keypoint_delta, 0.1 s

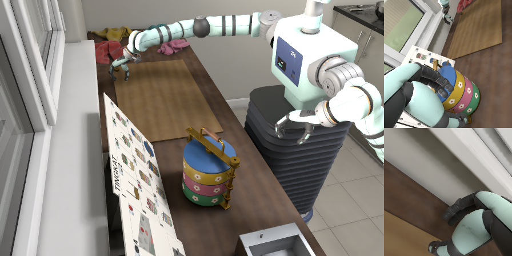R -291 695 1213, 1 100 0, -100 1 -2, 37, tips 13 14 105, 18 64 105, 3 64 106. L 302 522 633, -7 100 4, 86 9 -50, 38, tips 13 -14 104, 18 -65 105, 4 -65 105. Base. Camera 796, 3 62 78, 100 -5 0

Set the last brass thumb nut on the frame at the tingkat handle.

R500500500505500499496500499t500500500i500500500m500501500 L500500500504501497496500502t500500500i500500500m500500500 B501440500
